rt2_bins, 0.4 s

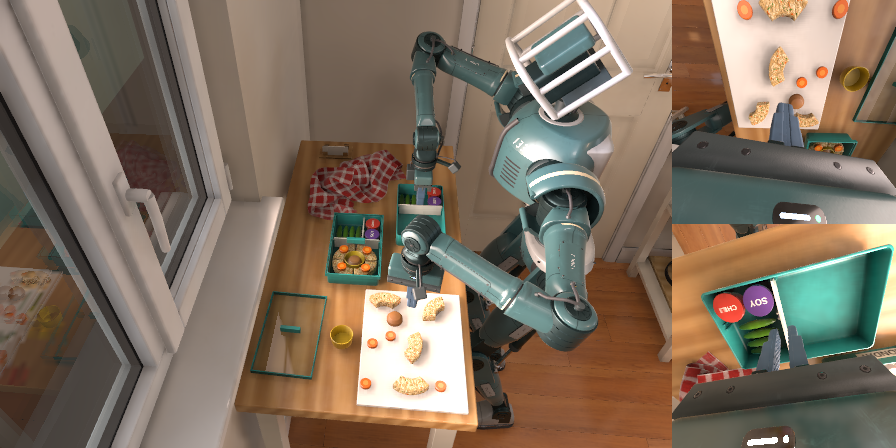R 334 -43 66, 0 0 -100, 0 100 0, 13. L 365 398 152, 1 0 -100, 98 -20 1, 0. Base. Camera 438 1136 1099, 9 -71 -70, -100 -10 -3

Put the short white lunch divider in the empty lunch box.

0 153 104 165 128 129 128 209 128 128 128 128 128 128 254 128 128 128
